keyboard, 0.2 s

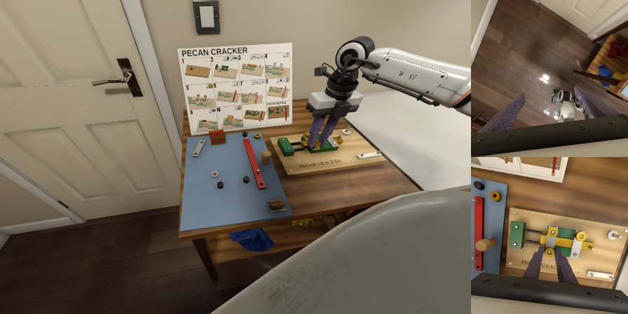R 267 381 438, 0 100 0, 98 0 19, 30. L -440 252 -12, 0 100 1, 66 0 76, 128. Base. Head -29 46. Camera 442, 0 72 70, 100 0 0

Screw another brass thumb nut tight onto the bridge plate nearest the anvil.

R> q2
